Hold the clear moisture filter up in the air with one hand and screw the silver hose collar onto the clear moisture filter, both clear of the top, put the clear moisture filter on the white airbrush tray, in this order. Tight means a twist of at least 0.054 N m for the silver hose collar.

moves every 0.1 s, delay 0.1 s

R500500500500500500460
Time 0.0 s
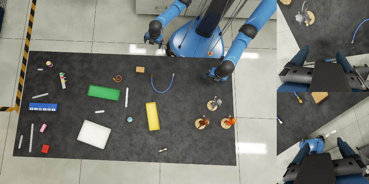C577 R528844412500600500410500543094e576809471 L617829345500600500409500543094e662793406

R493499502500505500460
R482498504500512500460
R470498507500520500500
R459497511500527500462
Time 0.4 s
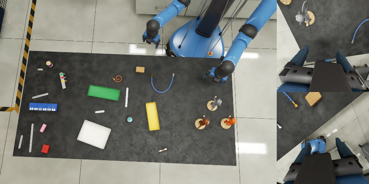C577 R520844414500600500418500558070e572807470 L617829345500600500409500543094e662793406

R453496516500532500500
R450496520500534500500
R450495523500535501500
R451493526500535501500
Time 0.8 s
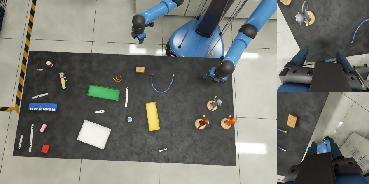C577 R499842422500600500458500591046e560801470 L617829345500600500410500543094e662793406

R453493529500534501500
R454493532500534500500
R456492535500534500500
R458492537500534501500
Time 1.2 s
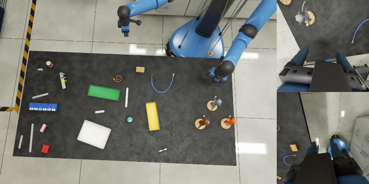C577 R481840434501600500503500600046e550796473 L617829345500600500410500543094e662793406

R461492539500533501500
R464491541500532500500
R466490543500532500500
R467490545500532501500
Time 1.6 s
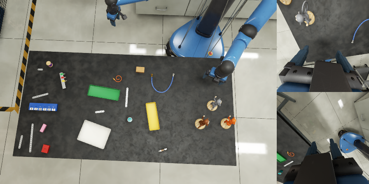C577 R462836454501600500557500582046e537786481 L617829345500600500410500543094e662793406

R472491543501529501500
R478492538501525500500
R483493530500520500500
R488494522500514501500
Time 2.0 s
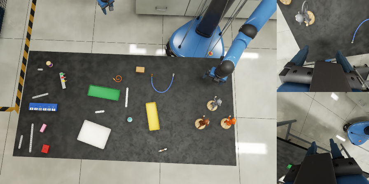C577 R452832471501600500584499554046e529779488 L617829345500600500410500543094e662793406

R494496513500508501500
hold
hold
R500500500
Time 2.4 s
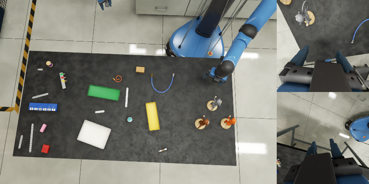C577 R450831475500600500588500548046e528778490 L617829345500600500409500543094e662793406

R500500500
B500499502
B501495508
B503491515
B505486523
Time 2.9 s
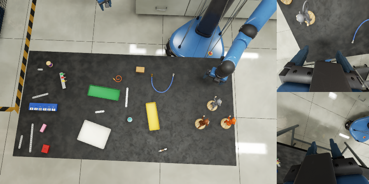C577 R449831472500600500587500550046e527778487 L618829344500600500409500541094e663793407

B506481530
B507477538
B509474545
B511470551
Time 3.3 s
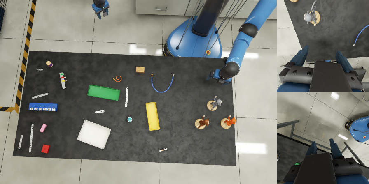C577 R444831451500600500581500558046e519778473 L625829342500600500405500531094e663793408

B512466556
B513463562
B514461567
B515458571
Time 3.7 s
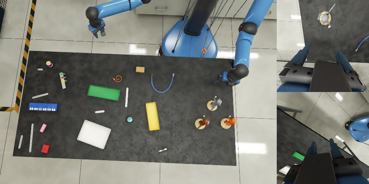C577 R440831419500600500571500570046e511778455 L636829339500600500401500516094e663793411

B516455575
B517454577
B518453580
B518453581
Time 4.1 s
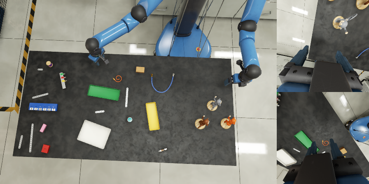C577 R444831366500600500551500586046e504778414 L654829339500600500400500491094e662793415

B518452582
L501500500 B518452582
B518452581
B517453579
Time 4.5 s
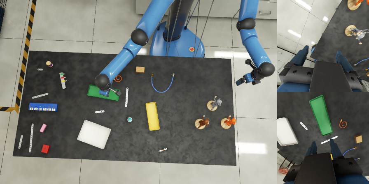C577 R462831316500600500527500596046e508778378 L672829343500600500406500466094e660793419

B517455577
B516457574
B515458570
B514460567
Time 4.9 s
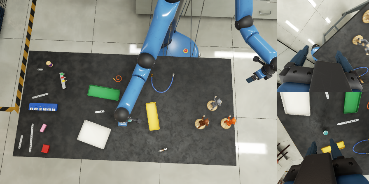C577 R489832276500600500504500600046e518778347 L687829350500600500417500445094e658793422

B513464562
B512467556
B510470549
B508474544
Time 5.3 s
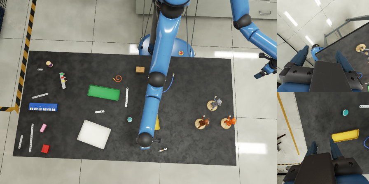C577 R513832252500600500488500599046e529778330 L696829358500600500427500432094e656793423

B507478537
B506482530
B504487522
B502492515
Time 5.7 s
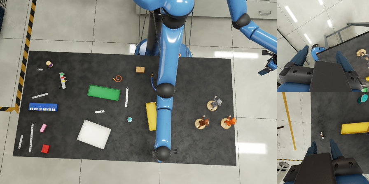C577 R534832236500600500475500597046e540778315 L702829364500600500436500423094e654793425

B501496507
hold
hold
hold
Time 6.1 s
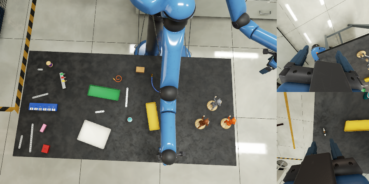C577 R538831234500600500474500596046e541778314 L703829366500600500437500422094e654793425

hold
hold
R500501500 L500501500
R500505500e500505500 L500505500e500505500
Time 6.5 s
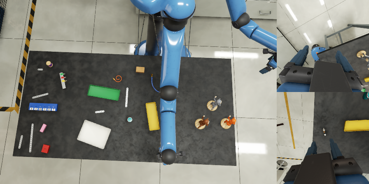C577 R537831234500600500474500596046e541778314 L703829366500600500437500422094e654793425

R500511501e500512500 L500511501e500512500
R500518501e500518500 L500518501e500518500
R500524500e500520500 L500524500e499521501
R500524500e500520500 L500524500e499521501
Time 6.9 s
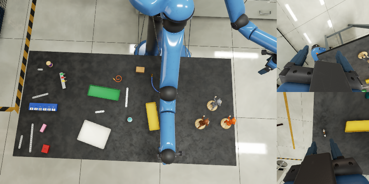C577 R537838234500600500474500596046e541785314 L703835366500600500437500422094e654800425

R500520500e500519500 L500520500e500520500
R500518500e500519500 L500518500e500519500
R500518500e500519500 L500518500e500519500
R500519500e500519500 L500519500e500520500
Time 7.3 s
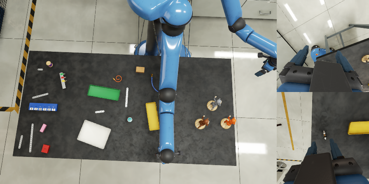C577 R537848234500600500474500596046e541794314 L703845366500600500437500422094e654809425

R500519500e500520500 L500520500e500520500
R500519500e500520500 L500520500e500520500
R500519500e500520500 L500519500e500520500
R500516500e500520500 L500515501e500520500
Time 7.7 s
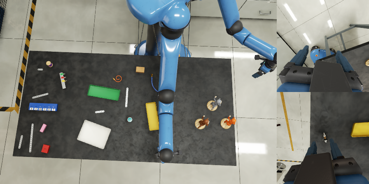C577 R538856234500600500474500596046e541803314 L703854366500600500437500422094e654817425

R499510500e500517500 L499510501e501516499
hold
L500500500
hold
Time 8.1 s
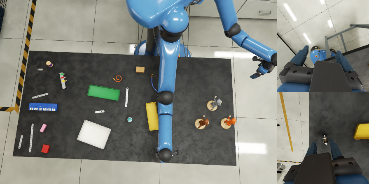C577 R537860234500600500474500596046e541807314 L703857366500600500437500422094e654822425

hold
hold
R504511504500499500500
R508522506500498500500
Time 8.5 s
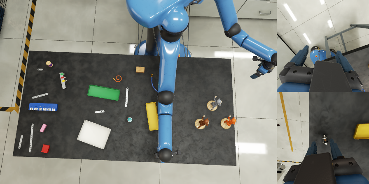C577 R538862235500600500473500596046e541808315 L703858366500600500437500422094e654821425

R509529507500497500500
R507531506
R504528504500499500500
R501523502
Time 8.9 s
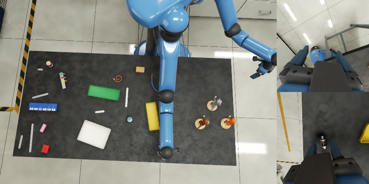C577 R541875237500600500470500595046e543811317 L703858366500600500437500422094e654822425

R500515500
R500509500
R500504500
hold
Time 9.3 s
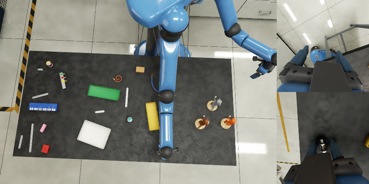C577 R541879237500600500470500595046e543810316 L703857366500600500437500422094e654821425

hold
R501502501
R502500501500500500460
R502500501500500500460
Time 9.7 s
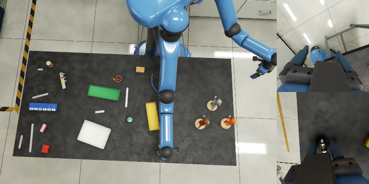C577 R541879237500600500470500595046e543811317 L703858366500600500437500422094e654822425

R502500501500500500460
hold
R500500500500500500462
hold
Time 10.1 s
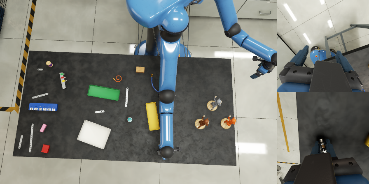C577 R542879237500600500470500595021e543811317 L703858366500600500437500422094e654822425

R500498500
R501491499500499500500
R503483499499497500500
R507478501498492500500
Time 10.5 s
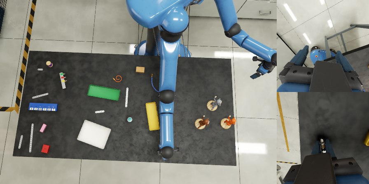C577 R542875237500600499468501595020e544812317 L703858366500600500437500422094e654822425

R512478506497486500500
R517480511496481501500
R520484515495477501500
R522488519495474502500
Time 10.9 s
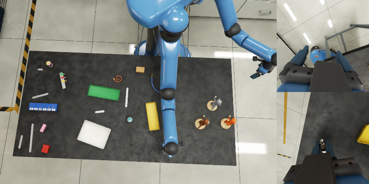C577 R548867240500600494447505585020e546817322 L703858366500600500437500422094e654822425

R522491523495472502500
R523492527494471502500
R522492530493471503500
R521492534493470504500
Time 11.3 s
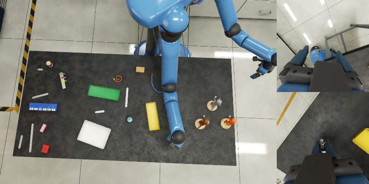C577 R559862252501599483414510549020e551831337 L703858366500600500437500422094e654821425

R520492537493469504500
R518491540493468505500
R517490543493468505500
R515489546492468506500
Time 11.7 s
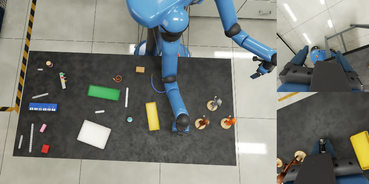C577 R568858270505596473400506502020e552841354 L703858366500600500437500422094e654821425

R513488547492469506500
R510488543493472506500
R507489537494476506500
R504491528495482504500
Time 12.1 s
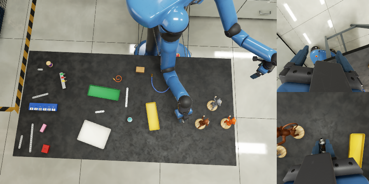C577 R572853287509593465407495464020e551845368 L703858366500600500437500422094e654821425

R502493520496488503500
R501497510498494502500
hold
R500500500
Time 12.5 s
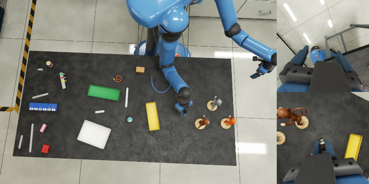C577 R573851294511592462414489451020e549847376 L703858366500600500437500422094e654822425

hold
L500499500
R500497500 L500496500
R500492500e500492500 L500491500e500492500
R500486500e499485501 L500486500e500485500
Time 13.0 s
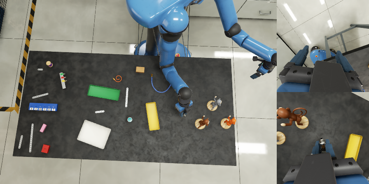C577 R573850294510592462414490451020e549846375 L703857366500600500437500422094e654820425

R499481501e500480501 L500481500e500481500
R499477501e500480498 L499477501e500480500
R500474500e501479496 L499474501e501479499
R500476500e501479497 L500477500e500479500
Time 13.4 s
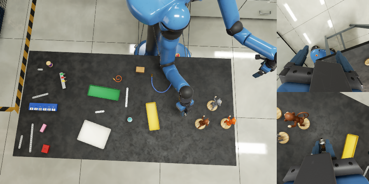C577 R573841294511592462414490451020e550837375 L703847366500600500437500422094e654811424

R500479500e500479500 L500480500e500479500
R500480500e500479501 L500481500e500479500
R500480500e500479500 L500479500e500479500
R500479500e500480500 L500478501e500480500
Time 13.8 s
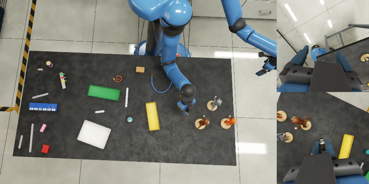C577 R573831294510592462414490451020e550828375 L703838366500600500437500422094e654802424

R500478500e500480499 L500479501e500480500
R500480500e500480500 L500481500e500480500
R500481500e500480501 L500481500e500480500
R500480501e500480501 L499480500e500480500
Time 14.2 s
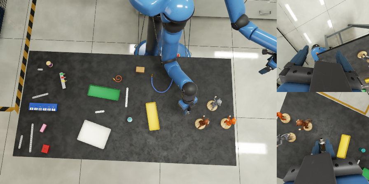C577 R573822294510592462414490451020e550819375 L703829366500600500437500422094e654793424

R500480501e500480501 L499480500e500480500
R500480500e500480500 L500479500e500480500
R499480500e500480500 L500480501e500480500
R499480500e500480500 L500480501e500480500
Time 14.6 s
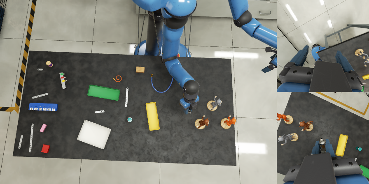C577 R573813294510592462414490451020e550810375 L703820366500600500437500422094e654784424

R500479500e500480500 L500480500e500480500
R500481500e500480501 L500481500e500480500
R500486500e498481505 L500486500e499481501
R500492501e499488504 L500492500e499488501
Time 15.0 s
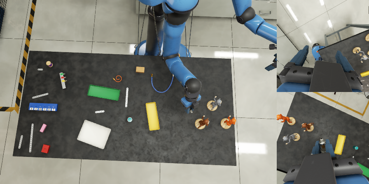C577 R573805294510592462414490451020e549801375 L703812366500600500437500422094e654775425

R500497501
hold
L500499500
hold
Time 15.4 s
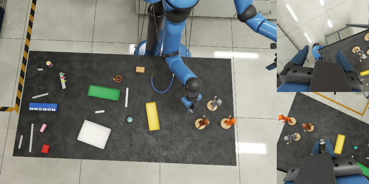C577 R573804294511592462414490451020e549800376 L703811366500600500437500422094e654774425

hold
B499499499
B496496496
B490492490
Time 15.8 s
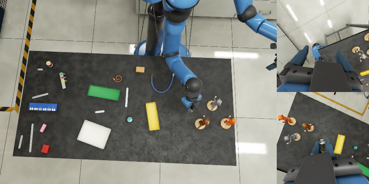C577 R573804294510592462413489451020e548800376 L703811366500600500437500422094e653774424

B484487484
R495500500500499499500 B479482479
B474478474
B469475470
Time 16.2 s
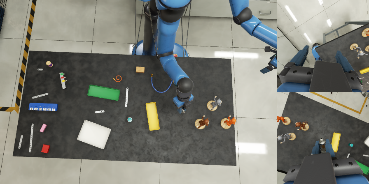C577 R555804294508592462411489455020e532800377 L689811358500600500433500426094e640774418

R498499500 B466473466
B464471463
B462469462
B461468461
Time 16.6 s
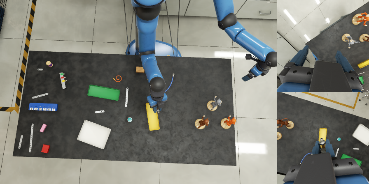C577 R518804296505592461407490465020e504800381 L658811345500600500425500433094e616774410

B461468461
B462469461
B463470463
B466473466
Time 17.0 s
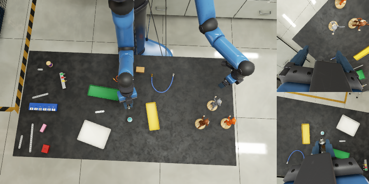C577 R478804302500592461403490476020e475800389 L623810335500600500418500443094e590774405

B470476470
B474479474
B479482479
B485487484
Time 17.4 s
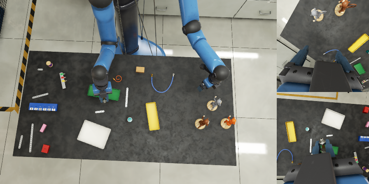C577 R450804311497592461402490485020e456800397 L597810331500600500413500450094e571774403

B491492490
B496496495
hold
hold
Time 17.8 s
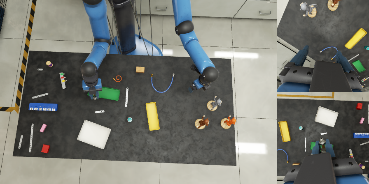C577 R441804314496592461401490487020e451800398 L589810329500600500412500453094e567774403

hold
hold
hold
L492507504500505500460
